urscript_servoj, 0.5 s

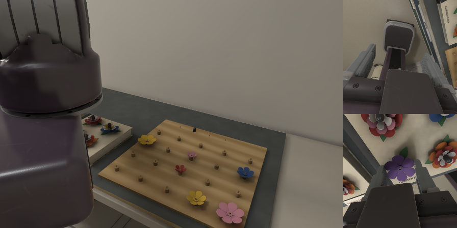R joints -1 45 36 77 0 23 65, 468 -185 84, -1 0 -100, -91 -42 1, 57. L joints -29 24 2 125 0 30 29, 349 29 276, 0 0 -100, 0 -100 0, 94. Torso joints 838. Base. Camera -285 -218 469, 82 -36 -44, -39 -92 4
servoj([-0.0106, 0.7800, 0.6264, 1.3476, 0.0013, 0.3944, 1.1415]) # right
rq_move(100) # right
servoj([-0.5060, 0.4107, 0.0265, 2.1757, -0.0027, 0.5280, 0.5085]) # left
rq_move(0) # left
set_torso([0.838])
set_base([0.000, 0.000, 0.0000])

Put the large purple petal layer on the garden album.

servoj([-0.0109, 0.8223, 0.6305, 1.3205, 0.0014, 0.3738, 1.1417]) # right
rq_move(104) # right
set_base([0.000, 0.000, 0.0002])
